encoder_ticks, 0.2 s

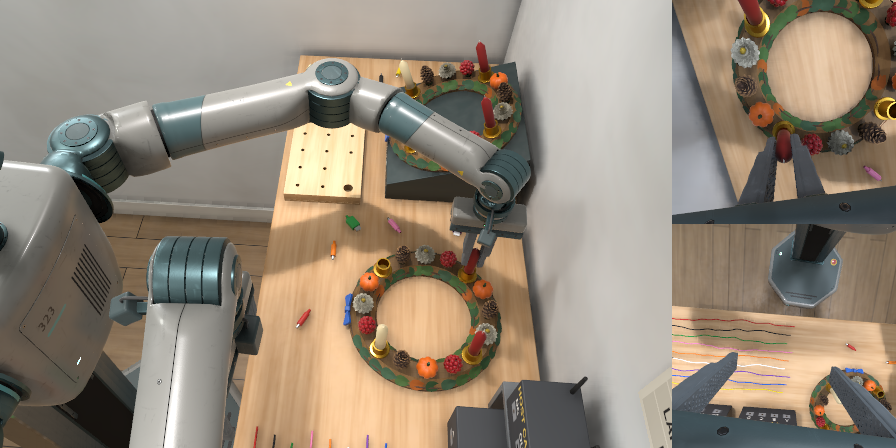R joints 115 30 -72 119 -56 104 -83, 412 -102 378, 0 0 -100, 0 100 0, 128. L joints 91 32 -93 63 -88 88 -60, 759 298 98, 0 0 -100, -100 2 0, 19. Torso joints 733. Base. Camera 578 -341 1091, -9 57 -82, 99 14 -1
3354,2387,1224,3400,1412,3230,1099,128,3080,2416,989,2768,1042,3046,1361,19,733,0,0,2048

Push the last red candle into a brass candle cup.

3354,2387,1224,3400,1413,3230,1100,128,3081,2418,989,2772,1042,3047,1363,34,733,0,0,2048
